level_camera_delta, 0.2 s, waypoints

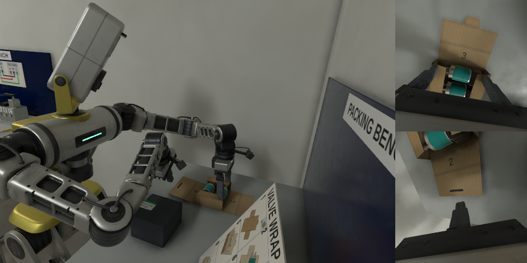R -81 468 774, 18 89 42, -28 46 -84, 0. L 123 467 733, 7 100 -2, -34 0 -94, 105. Base. Camera 1382, 2 33 94, 100 -5 0

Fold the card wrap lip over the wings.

R494527493499499498500 L500503501500500500500 B500500500
